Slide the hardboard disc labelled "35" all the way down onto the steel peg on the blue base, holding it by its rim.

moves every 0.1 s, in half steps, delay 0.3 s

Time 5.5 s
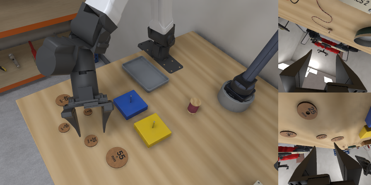C548 R481619317517569430597499524056 L558601244424552461555520419075

R496526495
R496536495500502500497
R498538501
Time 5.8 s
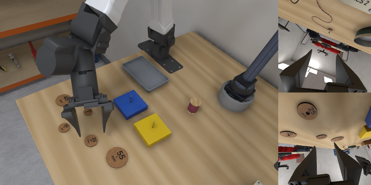C548 R481620317518569430597499524055 L558601244424552461555520419075

R501536504503502498497
R501532504
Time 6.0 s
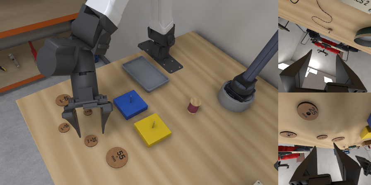C548 R481621316517568429597501524050 L558601244424552461555520419075

R500526503
R501522502
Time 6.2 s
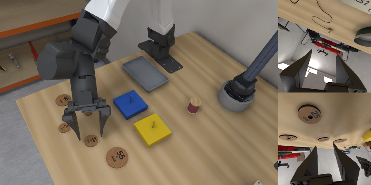C548 R481624316517568429597501524047 L558601244424552461555520419075

hold
R501516504504502499497
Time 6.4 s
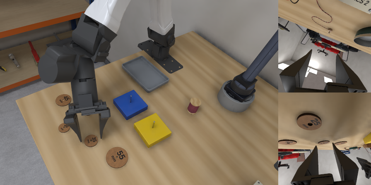C548 R481626316517568429597500523047 L558601244424552461555520419075

hold
R498516504504502499497
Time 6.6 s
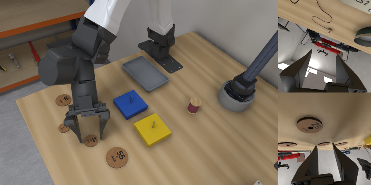C548 R481626316517568429597500523047 L558601244424552461555520419075

hold
R500516503504502499497
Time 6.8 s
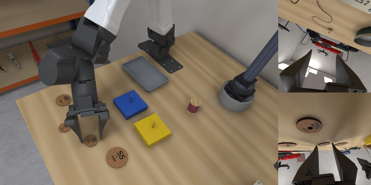C548 R481626316517568429597500523044 L558601244424552461555520419075

hold
R498516504503502500497
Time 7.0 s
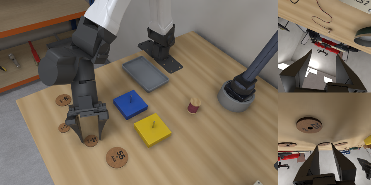C548 R481626316517568429597500523041 L558601244424552461555520419075

hold
R502516506504500499497
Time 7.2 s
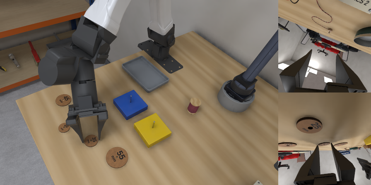C548 R481626316517568429597500523038 L558601244424552461555520419075

R502516506
R504516505506502498497
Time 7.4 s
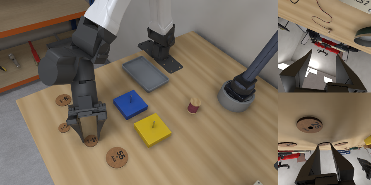C548 R481626316516568429597501523035 L558601244424552461555520419075

hold
hold
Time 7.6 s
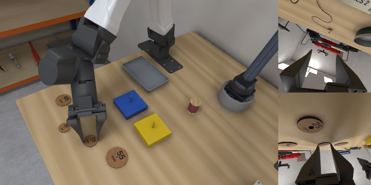C548 R481626315516568429597501523034 L558601244424552461555520419075

R502516506504500499500
hold
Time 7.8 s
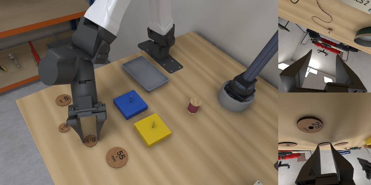C548 R481626316516568429597501523034 L558601244424552461555520419075

hold
R507496510505502496500
R512474516505504496500
R526448528503512498500
R534426537500522503500
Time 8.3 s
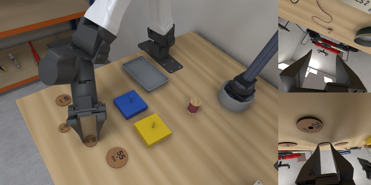C548 R481626316516568429597500523034 L558601244424552461555520419075

R550424555496530505500
R562436574498534504500
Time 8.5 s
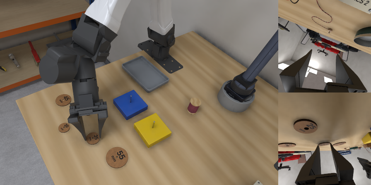C548 R483623318516570430598498520034 L558601244424552461555520419075

R568466584500536500500
R566488588502538499500
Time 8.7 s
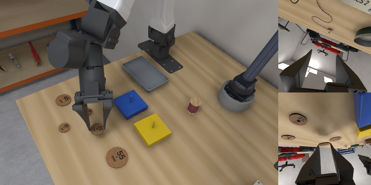C548 R487614323508569428599500510034 L558601244424552461555520419075

R558506582502536499500
R548508569502532499500
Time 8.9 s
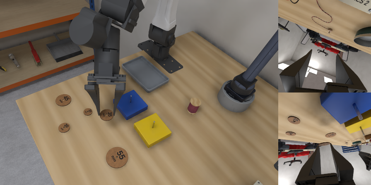C548 R493609330499568426600500498034 L558601244424552461555520419075

R535510552502524499500
R525512536500518500500
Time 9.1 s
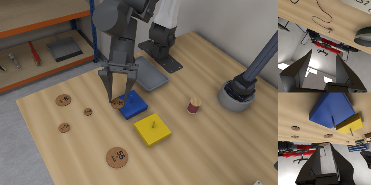C548 R499609338490568427599500486034 L558601244424552461555520419075

R516512523500514500500
R508510514500510500500
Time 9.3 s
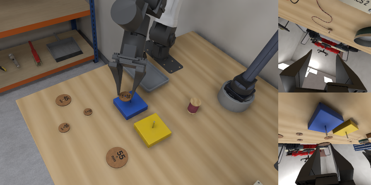C548 R502609343484568428597500478034 L558601244424552461555520419075

hold
hold
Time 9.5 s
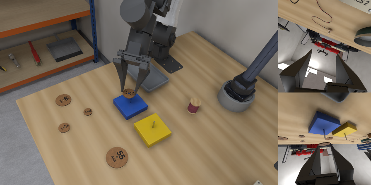C548 R504610345480568429596500473034 L558601244424552461555520419075

hold
hold
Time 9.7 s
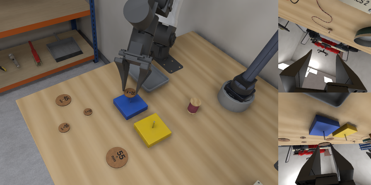C548 R504611346479568430596500471034 L558601244424552461555520419075

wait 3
R503508500
R506512501502500499500
R506512501
R503510500
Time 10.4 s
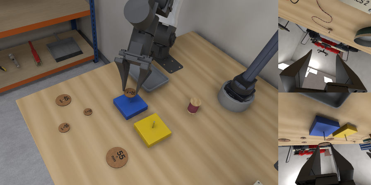C548 R504611346479568430596500471034 L558601244424552461555520419075

R503510500
R503510500
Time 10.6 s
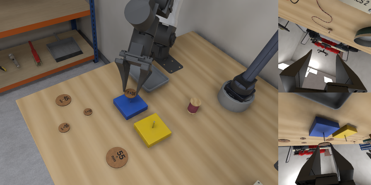C548 R505612346479568430596499471034 L558601244424552461555520419075

hold
R500508500
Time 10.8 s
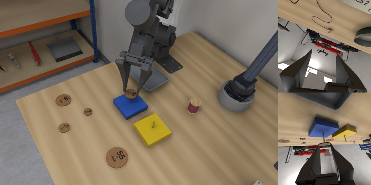C548 R505612346479568430596499471034 L558601244424552461555520419075

hold
hold
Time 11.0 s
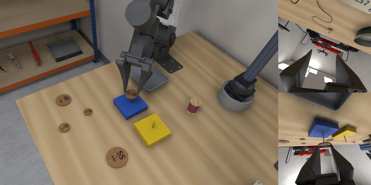C548 R505612346479568430596499471034 L558601244424552461555520419075

hold
hold
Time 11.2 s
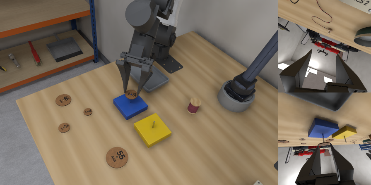C548 R505612346479568430596499471034 L558601244424552461555520419075

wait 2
R500506500503500500500
R501508502
hold
R500506500502500499500
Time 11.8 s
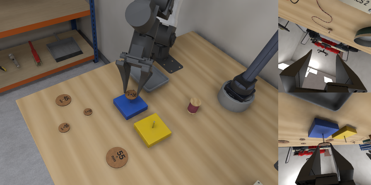C548 R505613346479568430596499471034 L558601244424552461555520419075

R500508500
R499506498
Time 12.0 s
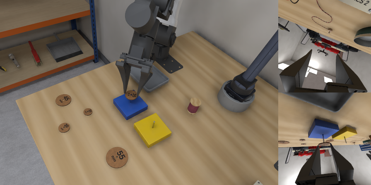C548 R505613346479569430596499471034 L558601244424552461555520419075

R499504498
hold
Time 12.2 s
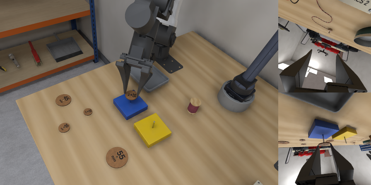C548 R505613346480569430596499471034 L558601244424552461555520419075

R500502497
hold
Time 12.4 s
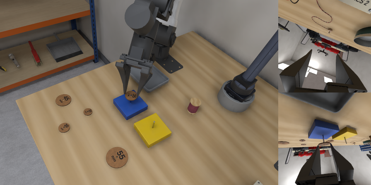C548 R505614346480569431596499471034 L558601244424552461555520419075

R498502497
R498502497500500500500
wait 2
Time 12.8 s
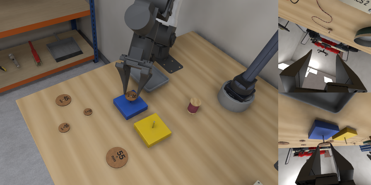C548 R505614346480569431596499471034 L558601244424552461555520419075

hold
R500510500500500500500
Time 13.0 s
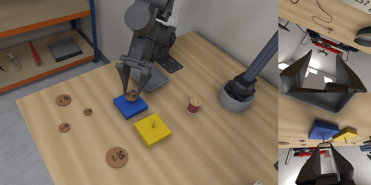C548 R505614346480570431596499471034 L558601244424552461555520419075

R500520503
R501528504
R501532504
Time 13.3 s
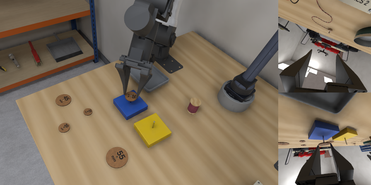C548 R505614345480570431596499471034 L558601244424552461555520419075

R501530504
R502528503500500500500
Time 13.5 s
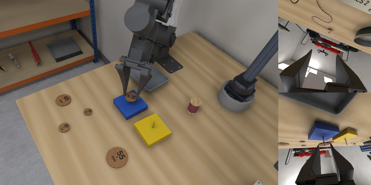C548 R505616346480569431596499471034 L558601244424552461555520419075

R502522503
R502518503
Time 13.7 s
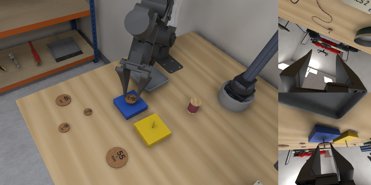C548 R505619346480569431596499471034 L558601244424552461555520419075

hold
hold
